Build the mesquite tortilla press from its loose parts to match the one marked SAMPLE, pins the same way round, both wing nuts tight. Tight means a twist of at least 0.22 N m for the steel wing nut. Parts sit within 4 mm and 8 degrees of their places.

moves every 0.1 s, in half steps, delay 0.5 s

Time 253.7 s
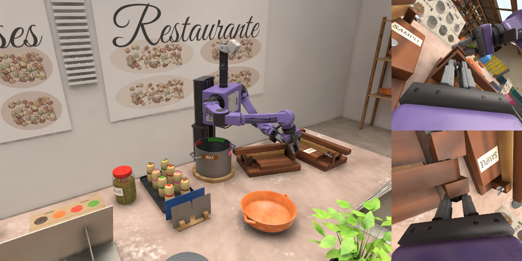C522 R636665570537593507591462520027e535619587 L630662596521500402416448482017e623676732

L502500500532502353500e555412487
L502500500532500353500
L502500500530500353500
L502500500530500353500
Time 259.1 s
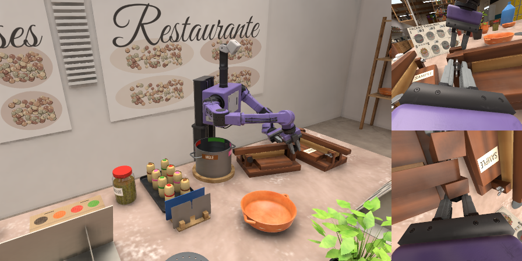C522 R636665570537593507591462520027e535619587 L630662596521500402408534480018e635664732

L500498500506500471500
L500498500504500480500
hold
L500500500
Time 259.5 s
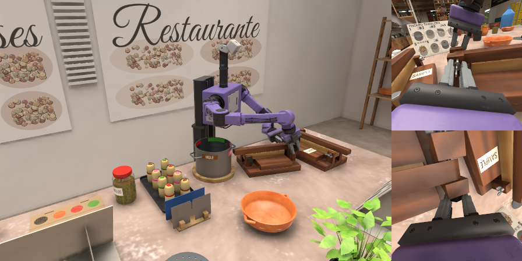C522 R636665570537593507591462520027e535619587 L630662596521500402407532480018e634665732

hold
hold
L500500500502500494500
L500500500503500486500
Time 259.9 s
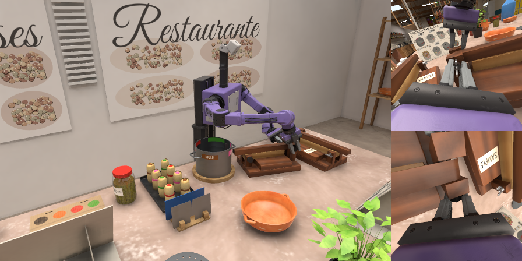C522 R636665570537593507591462520027e535619587 L630662596521500402413545481018e636662731

L500500500504500480500
L500500500504500480500
hold
hold
hold
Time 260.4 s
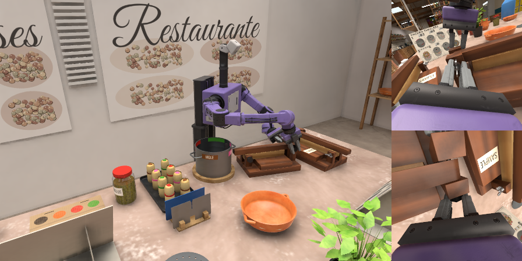C522 R636665570537593507591462520027e535619587 L630662596521500402414547481017e637661731

hold
L500500500501500490500
L500500500503500484500
L500500500504500480500
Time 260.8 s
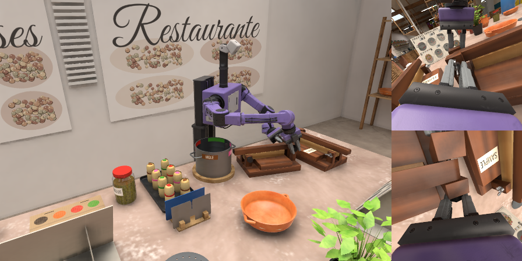C522 R636665570537593507591462520027e535619587 L630662596521500402419555482017e638660731

L500500500504500478500
L500500500505500482500
hold
hold
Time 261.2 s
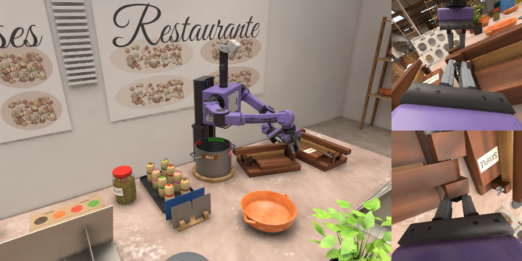C522 R636665570537593507591462520027e535619587 L630662596521500402420557483017e638659731

hold
hold
R500500500500500500523 L500498500502500494532
hold
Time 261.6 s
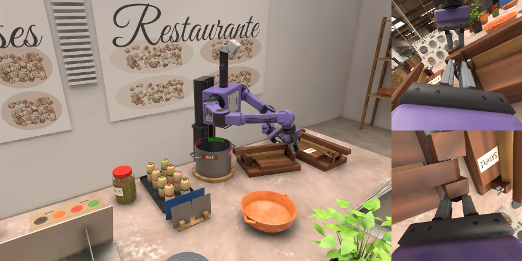C522 R636665570537593507591462520027e535619587 L630662596521500402425564484018e639658731

hold
R500500500 L500500500
R498494500 L498500506
R492484499 L495500516
R484460499 L491496539
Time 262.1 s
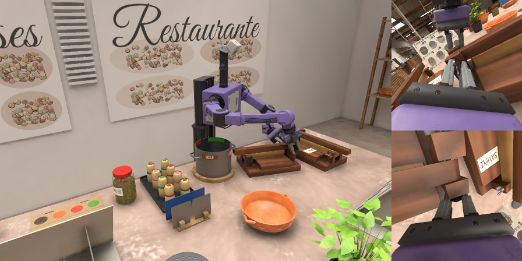C522 R636665570537593507591462520046e535619587 L630662596520500402426565485044e639657731

R474432500 L485492567502500500500
R465406509 L483470584506500502500e543480563
R458388526 L483438588512500503500
R455376542500500500504 L485408582518500505503
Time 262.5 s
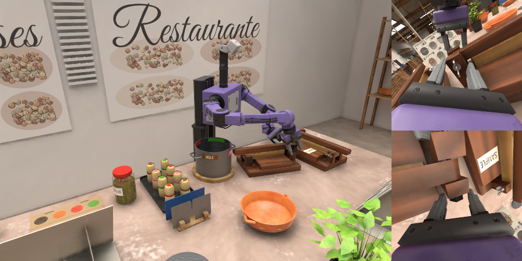C522 R636665570537593507591462520050e535619587 L630662596520500402427566485050e639657731

R454372550 L484388576522500504500
R466376545500500500506 L486382569529500506504
R488388527 L487380567533500505500
R518424501 L493388557537500507503e528350524
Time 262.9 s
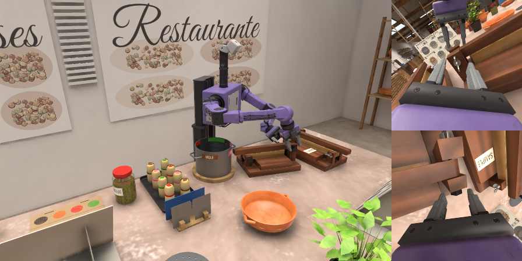C522 R633657569537593507591462520050e532616586 L628661603521501402427566485050e643656737

R550476470 L498402544541500509500
R564520449 L506430522545500508500
R566546442e573510508 L516462495549500510500
R554548449500500500500 L524494470547500510500
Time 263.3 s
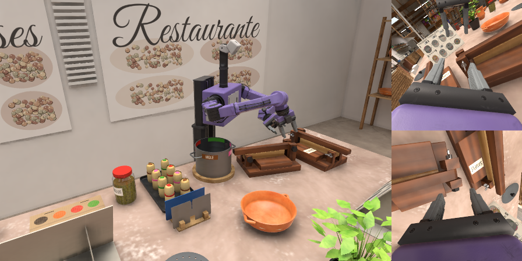C522 R626636576538592507590462520060e527609587 L626644616521513403425565493057e654635745

R541538463 L526518456543500511500
R526524476 L524528456533502507500
L521528464525502506500
L514522477
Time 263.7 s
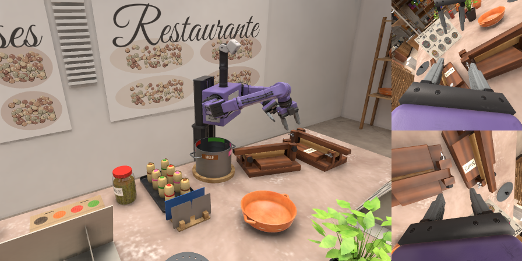C522 R633632573537593507590462520060e536606589 L626630623520533408422563506060e655616746

L509512487508500501500
hold
hold
hold
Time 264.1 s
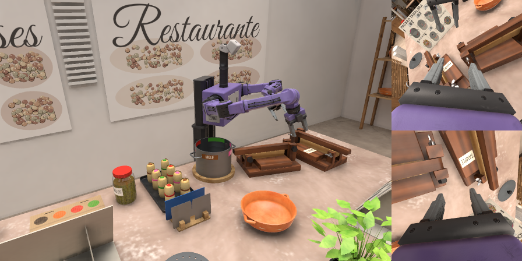C522 R639637567537593508591462520060e542608589 L630632616518553417420556519060e652610739

L500500500
hold
hold
hold
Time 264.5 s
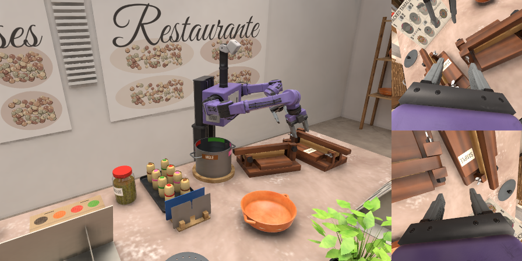C522 R639637566537593507590462520060e542608589 L631634614517557420419554522060e651610737

hold
hold
hold
hold
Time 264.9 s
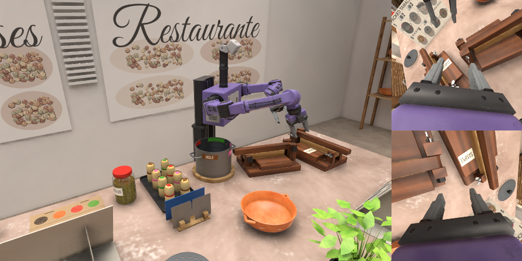C522 R639638566537593507590462520060e542608589 L631634614517557420419554522060e651609737

hold
hold
hold
hold
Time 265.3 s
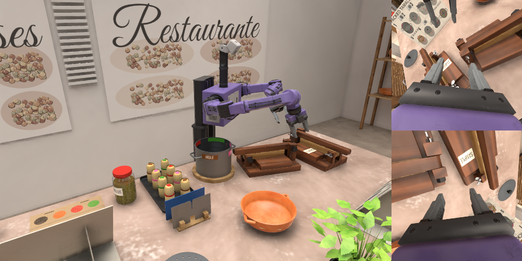C522 R639638566537593507590462520060e542608589 L631634614517557420419555522060e651609737

done
